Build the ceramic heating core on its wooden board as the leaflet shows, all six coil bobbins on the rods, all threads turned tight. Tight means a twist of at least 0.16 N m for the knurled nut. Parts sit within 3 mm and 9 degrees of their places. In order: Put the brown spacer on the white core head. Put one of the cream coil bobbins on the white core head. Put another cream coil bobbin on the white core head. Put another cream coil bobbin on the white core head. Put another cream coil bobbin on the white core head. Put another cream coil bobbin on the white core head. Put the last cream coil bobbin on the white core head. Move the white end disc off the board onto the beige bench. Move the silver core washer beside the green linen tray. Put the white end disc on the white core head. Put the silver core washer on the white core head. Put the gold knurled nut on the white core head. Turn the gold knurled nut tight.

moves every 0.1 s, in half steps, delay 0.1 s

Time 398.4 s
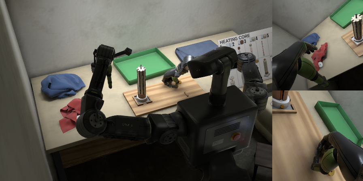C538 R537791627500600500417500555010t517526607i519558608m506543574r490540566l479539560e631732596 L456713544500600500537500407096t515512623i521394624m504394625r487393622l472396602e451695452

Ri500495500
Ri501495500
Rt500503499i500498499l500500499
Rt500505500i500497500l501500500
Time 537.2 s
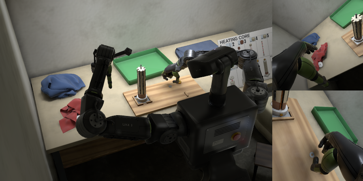C538 R538783627500600500417500555018t517524607i517570608m506543574r490540566l478539559e632728596 L456713543500600500537500407096t515512623i521394624m504394625r487393622l472396602e451695452

R502538501e497514500
R501530498e494508501
R501516498
R503506500
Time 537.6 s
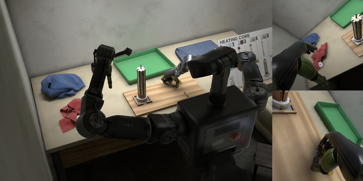C538 R538791627500600500417500555018t517524607i517570608m506543574r490540566l478539559e632731596 L456713544500600500537500407096t515512623i521394624m504394625r487393622l472396602e451695452

hold
hold
hold
Rt500505499i500495500
hold
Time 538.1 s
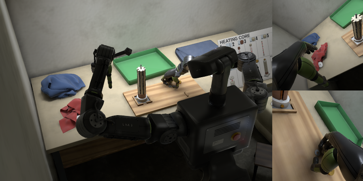C538 R538791627500600500417500555017t517525607i517569608m506543574r490540566l478539559e632731596 L456713544500600500537500407096t515512623i521394624m504394625r487393622l472396602e451695452

hold
Rt500502500i500495500
Ri500495500
Rt500501500
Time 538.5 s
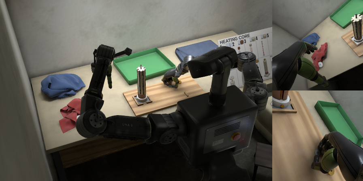C538 R538791627500600500417500555009t517529606i518563608m506543574r490540566l478539559e632731596 L456713544500600500537500407096t515512623i521394624m504394625r487393622l472396602e451695452

Rt500503500i500495500
Rt500504500i500495500
Rt500504500i500495500
Rt500503500i501495500
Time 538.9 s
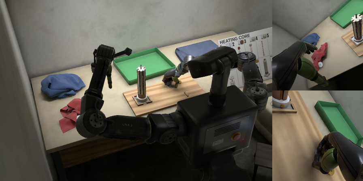C538 R538791627500600500417500555004t517532606i518558608m506543574r490540566l478539559e632731596 L456713544500600500537500407096t515512623i521394624m504394625r487393622l472396602e451695452

Rt500503500i501495500
Rt500503500i501495499
Rt500501500
Rt500501499i500498499m500500499
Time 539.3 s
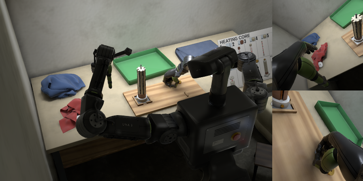C538 R538791627500600500417500555000t517536606i519552607m506543574r490540566l478539559e632731596 L456713544500600500537500407096t515512623i521394624m504394625r487393622l472396602e451695452

Rt500503500i500499500m500501500
Rt500504500
Rt500504500m500500501
Rt500505500
Rt500500499
Rt500501499i500498499m500500499
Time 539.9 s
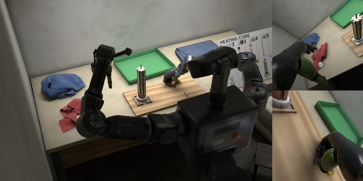C538 R538791627500600500417500555000t517540607i519552608m506543575r490540566l478539559e632731596 L456713544500600500537500407096t515512623i521394624m504394625r487393622l472396602e451695452

R502486497t500496501i499502500
R502472497t500492499i498512500
R503462500t500488499i498516500
R503462500t500487501i498515500
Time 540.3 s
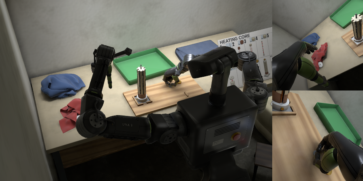C538 R538787627500600500417500555005t517533606i518561608m506544574r490540566l478539559e632729596 L456713544500600500537500407096t515512623i521394624m504394625r487393622l472396602e451695452

R501464498m500500501
R501468498t500495501
R503480500
R503492500
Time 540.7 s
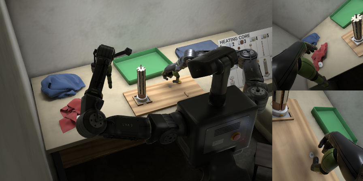C538 R538781627500600500417500555018t517524607i517570608m506544575r490540566l478539559e632727596 L456713544500600500537500407096t515512623i521394624m504394625r487393622l472396602e451695452

hold
hold
R501514498
R501532498
R501540498
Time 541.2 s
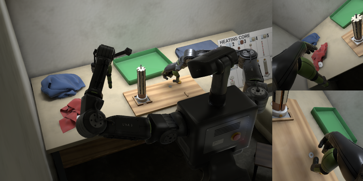C538 R538783627500600500417500555018t517524607i517570608m506544575r490540566l478539559e632729596 L456713543500600500537500407096t515512623i521394624m504394625r487393622l472396602e451695452

R501536498
R503528500e497510500
R503518500e497504500
R503508500e500500500
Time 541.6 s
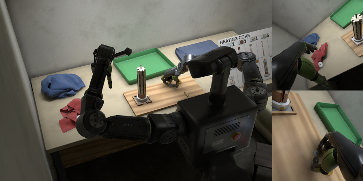C538 R538790627500600500417500555018t517524607i517570608m506544575r490540566l478539559e631731596 L456713544500600500537500407096t515512623i521394624m504394625r487393622l472396602e451695452

hold
hold
hold
Rt501505500i501495500
hold
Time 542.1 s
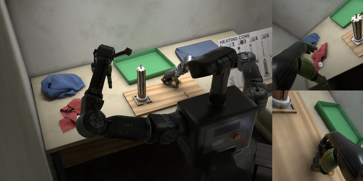C538 R537791627500600500417500555018t517524607i517570608m506544575r490540566l478539559e631731596 L456713544500600500537500407096t515512623i521394624m504394625r487393622l472396602e451695452

Rt500505500i500495500
Ri501495500
Ri501495500
Rt500497500i501495500
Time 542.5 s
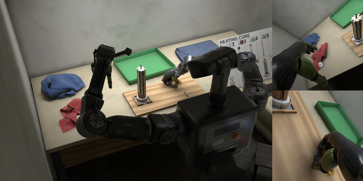C538 R537791627500600500417500555009t517529607i518563608m506544575r490540566l478539559e631731596 L456713544500600500537500407096t515512623i521394624m504394625r487393622l472396602e451695452

Ri500495500
Ri500495500
Rt500498500i501495500
Ri501495500
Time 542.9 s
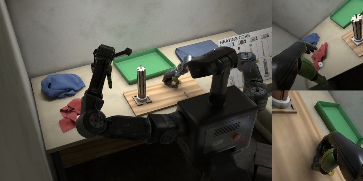C538 R538791627500600500417500555009t517526607i519556608m507544575r490540566l478539559e631731596 L456713544500600500537500407096t515512623i521394624m504394625r487393622l472396602e451695452

Ri501495500
Rt500503499i500498499m500500499
Rt500505500i500498500
Rt500505500i500499500
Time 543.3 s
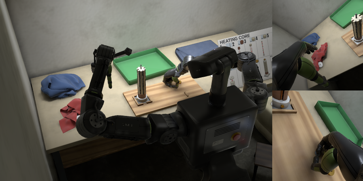C538 R538791627500600500417500555005t517528606i519552608m507544574r490540566l478539559e631731596 L456713544500600500537500407096t515512623i521394624m504394625r487393622l472396602e451695452

Rt500505500
Rt500505500m500500501
Rt500505500
Rt500505500
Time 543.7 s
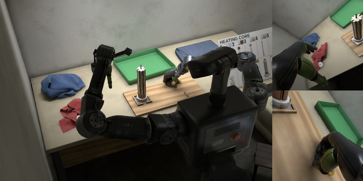C538 R538791627500600500417500555000t517534607i519551608m507543574r490540566l478539559e631731596 L456713544500600500537500407096t515512623i521394624m504394625r487393622l472396602e451695452

Rt500505500
Rt500505500
Rt500505500
Rt500505499
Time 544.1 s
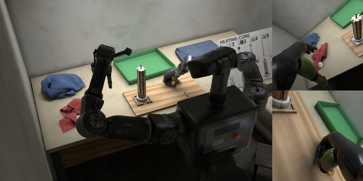C538 R538791627500600500417500555000t517539607i519552608m507543575r490540566l478539559e631731596 L456713544500600500537500407096t515512623i521394624m504394625r487393622l472396602e451695452

Rt500502498i500497498m500500499
R501490498t500499498i500499498
R501478498t500493500i499506499
R503468500t500487501i498515500
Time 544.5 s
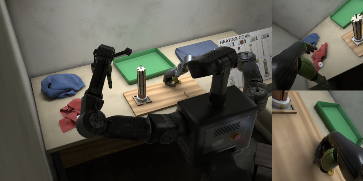C538 R537790627500600500417500555000t517539606i519552607m507544574r490540566l478539559e631731596 L456713544500600500537500407096t515512623i521394624m504394625r487393622l472396602e451695452

R504462498t500486501i498517500
R504462498t500489501
R501464498i499506500m500500501
R501474498t500498499
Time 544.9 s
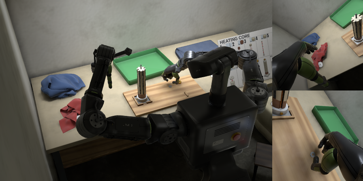C538 R538783627500600500417500555016t517525607i517569607m507543574r490540566l478539559e632728596 L456713543500600500537500407096t515512623i521394624m504394625r487393622l472396602e451695452

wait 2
R503498500
hold
R503506500
R504522498
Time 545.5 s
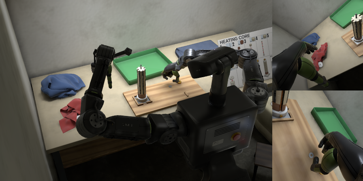C538 R537781627500600500417500555018t517524606i517570608m507543575r490540566l478539559e632727596 L456713544500600500537500407096t515512623i521394624m504394625r487393622l472396602e451695452

R504536498
R504540498
R503534500
R503524500
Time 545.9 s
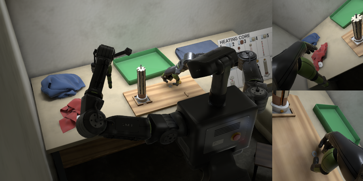C538 R538787627500600500417500555018t517524606i517570608m507544575r490540566l478539559e632730596 L456713544500600500537500407096t515512623i521394624m504394625r487393622l472396602e451695452

R503512500
hold
hold
hold
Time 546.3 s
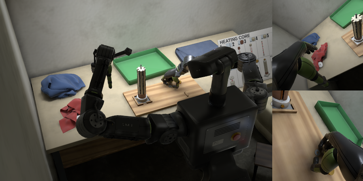C538 R538791627500600500417500555018t517524606i517570608m507544575r490540566l478539559e632732596 L456713544500600500537500407096t515512623i521394624m504394625r487393622l472396602e451695452

Rt500505500i500495500
hold
hold
Ri500495500
Ri500495500
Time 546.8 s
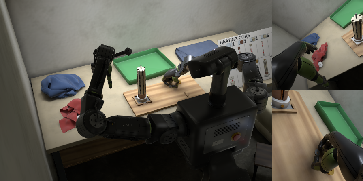C538 R538791627500600500417500555011t517529606i517565608m507543575r490540566l478539559e632732596 L456713544500600500537500407096t515512623i521394624m504394625r487393622l472396602e451695452

Rt500497500i501495500
Rt500496500i501495500
Ri501495500
Ri500495500
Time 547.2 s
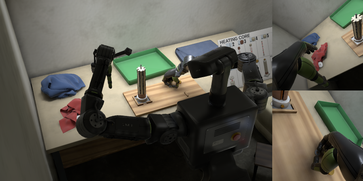C538 R538791627500600500417500555010t517526606i519558608m507544575r490540566l478539559e632732596 L456713544500600500537500407096t515512623i521394624m504394625r487393622l472396602e451695452

Ri500495500
Ri501495500
Ri500499499
Rt500503499i500498498m500500498r500500499l501500499
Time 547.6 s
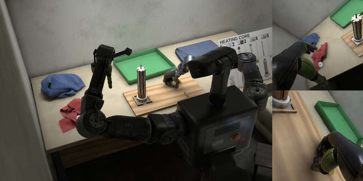C538 R538791627500600500417500555008t517525606i519553608m507543575r490540566l478539559e632732596 L456713544500600500537500407096t515512623i521394624m504394625r487393622l472396602e451695452

Rt500504501i500498500m499500500r500500501l501500500
Rt500504501
Rt500504501m500500501l500500501
Rt500505500
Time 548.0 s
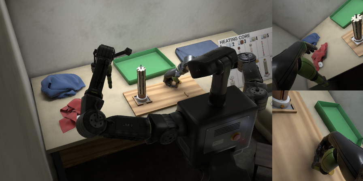C538 R538791627500600500417500555003t517529607i519552608m506543574r491540566l479539559e632732596 L456713544500600500537500407096t515512623i521394624m504394625r487393622l472396602e451695452

Rt500505500
Rt500505500
Rt500505500
Rt500505500
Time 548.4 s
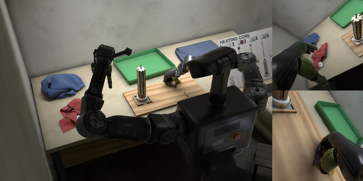C538 R538791627500600500417500555000t517536607i519551608m507543574r491540566l479539560e632732596 L456713544500600500537500407096t515512623i521394624m504394625r487393622l472396602e451695452

Rt500505500
Rt500505500
Rt500501499i500498499
Rt501502498i501497498m500500498r500500498l500501498
R501492498t500500498i500498498l500500499
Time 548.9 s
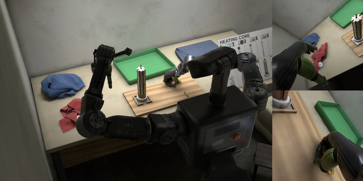C538 R538791627500600500417500555000t517540607i519552608m507543574r491540566l479539560e632732596 L456713544500600500537500407096t515512623i521394624m504394625r487393622l472396602e451695452

R501480498t500495500i499507500m500500499r500500499e499482502
R501468498t500488500i498516500m500500501r500500501l500500501
R504462498t500486501i498517500
R504462498i499513500
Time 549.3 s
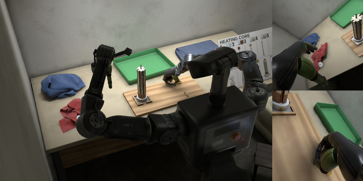C538 R538787627500600500417500555000t517535607i518557608m507543573r491540565l479539559e632729596 L456713544500600500537500407096t515512623i521394624m504394625r487393622l472396602e451695452

R503464500t500494501i499506500
R501474498t500498499
R503486500
hold
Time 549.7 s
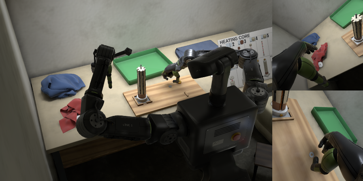C538 R538780627500600500417500555018t517524607i517570608m507544574r491540566l478539559e632726596 L456713544500600500537500407096t515512623i521394624m504394625r487393622l472396602e451695452

hold
hold
R501516498
R501534498
R501540498
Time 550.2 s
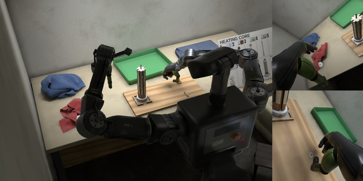C538 R538782627500600500417500555018t517524606i517570608m507544574r491540566l478539559e632727596 L456713543500600500537500407096t515512623i521394624m504394625r487393622l472396602e451695452

R503538500
R501530498
R501520498
hold
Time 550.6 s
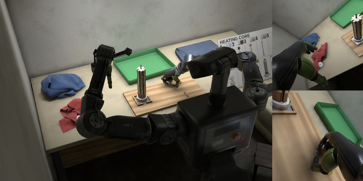C538 R538791627500600500417500555018t517524606i517570608m507544574r491540566l478539559e632732596 L456713544500600500537500407096t515512623i521394624m504394625r487393622l472396602e451695452

R503500500
hold
hold
Rt500505500i500495500
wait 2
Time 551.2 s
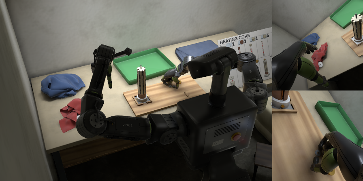C538 R538791627500600500417500555017t517525606i517569608m507544574r491540566l478539559e632732596 L456713544500600500537500407096t515512623i521394624m504394625r487393622l472396602e451695452

Ri500495500
Ri500495500
Rt500497500i501495500
Rt500496500i501495500
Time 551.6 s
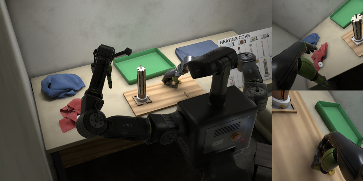C538 R538791627500600500417500555009t517529606i518563608m507544574r491540566l478539559e632732596 L456713544500600500537500407096t515512623i521394624m504394625r487393622l472396602e451695452

Ri501495500
Ri501495500
Ri500495500
Ri500495500
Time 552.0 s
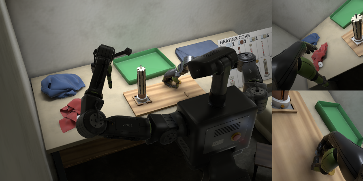C538 R538791627500600500417500555009t517526606i519556608m507544574r491540566l478539559e632732596 L456713544500600500537500407096t515512623i521394624m504394625r487393622l472396602e451695452

Ri500495500
Rt500503500i500498499r500500499
Rt500504500i500498499r499500500
Rt500505500i500499500
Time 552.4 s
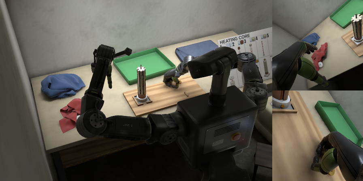C538 R538791627500600500417500555007t517526606i519552608m507543574r491540566l478539559e632732596 L456713544500600500537500407096t515512623i521394624m504394625r487393622l472396602e451695452

Rt500505500
Rt500505500
Rt500505500
Rt500505500
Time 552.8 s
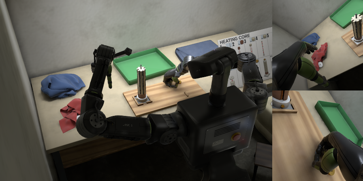C538 R538791627500600500417500555000t517533606i519551608m507543574r490540566l478539559e632732596 L456713544500600500537500407096t515512623i521394624m504394625r487393622l472396602e451695452

Rt500505500
Rt500505500
Rt500505500
Rt500505500
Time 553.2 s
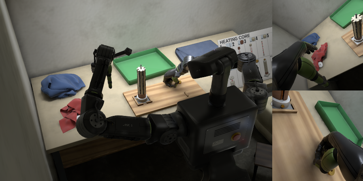C538 R538791627500600500417500555000t517539607i519551608m507543574r490540566l478539559e632732596 L456713544500600500537500407096t515512623i521394624m504394625r487393622l472396602e451695452

Rt500501499i500498499
Rt501502498i501497498m500500498r500500498l501500498
R503492500t500500498i500499498
R503480500t500494500i499507500m500500499r500500499l500500499
R503468500t500488500i498516500m499500501r500500501l500500501
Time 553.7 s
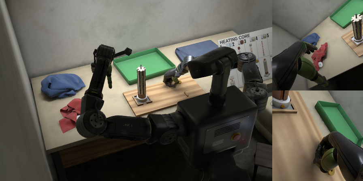C538 R538790627500600500417500555000t517539606i519552607m507544572r490540564l479539558e632731596 L456713544500600500537500407096t515512623i521394624m504394625r487393622l472396602e451695452

R503462500t500486501i498517500m499500502r500500502e500478500
R502462497t500489501e497474500
R501464498i499506500m500500501
R502474497t500497499
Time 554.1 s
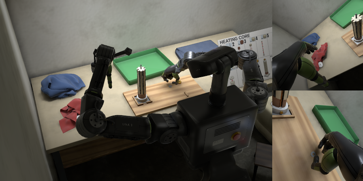C538 R538783627500600500417500555016t517525607i517569607m506544574r490540566l478539559e632727596 L456713544500600500537500407096t515512623i521394624m504394625r487393622l472396602e451695452

R503486500t500499499
hold
hold
hold
